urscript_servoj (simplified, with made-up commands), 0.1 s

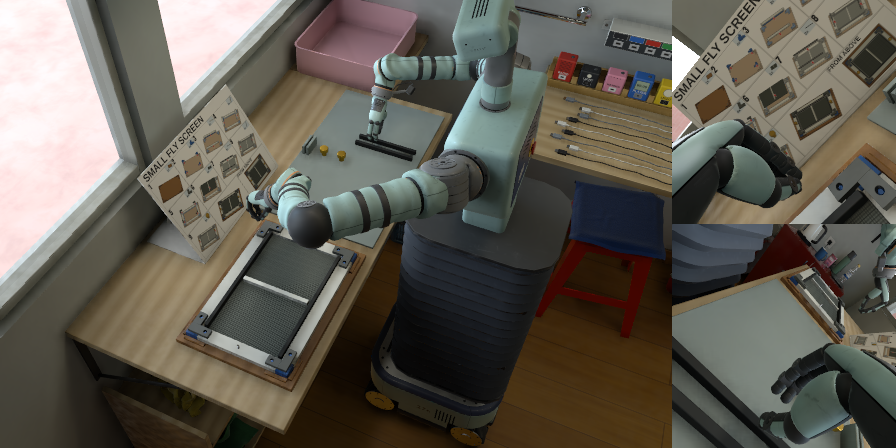R joints 21 55 -23 107 114 -88 -33, 385 -239 73, 0 1 -100, 2 100 1, 20, tips 13 23 104, 18 55 105, 4 56 105. L joints 81 71 -98 113 49 -57 105, 518 249 127, 9 0 -100, -100 1 -9, 0, tips 12 -35 104, 18 -42 105, 4 -41 105. Torso joints 288. Base. Camera -138 1202 1384, 28 -60 -75, -91 -42 0
right: servoj([0.3593, 0.9595, -0.4001, 1.8644, 1.9895, -1.5392, -0.5739])
right: rq_move(192)
right: set_thumb([0.013, 0.023, 0.104])
right: set_index([0.018, 0.055, 0.105])
right: set_middle([0.004, 0.056, 0.105])
left: servoj([1.4105, 1.2430, -1.7096, 1.9753, 0.8494, -0.9915, 1.8284])
left: rq_move(255)
left: set_thumb([0.012, -0.035, 0.104])
left: set_index([0.018, -0.042, 0.105])
left: set_middle([0.004, -0.041, 0.105])
set_torso([0.288])
set_base([0.000, 0.000, 0.0000])

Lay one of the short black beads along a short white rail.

right: servoj([0.3670, 0.9442, -0.4259, 1.8411, 2.0000, -1.5689, -0.6293])
right: rq_move(193)
right: set_index([0.018, 0.056, 0.106])
right: set_middle([0.004, 0.055, 0.106])
left: servoj([1.4114, 1.2443, -1.7093, 1.9769, 0.8499, -0.9922, 1.8284])
left: set_thumb([0.013, -0.038, 0.103])
left: set_index([0.018, -0.039, 0.104])
left: set_middle([0.004, -0.040, 0.105])
set_base([0.000, 0.000, -0.0002])
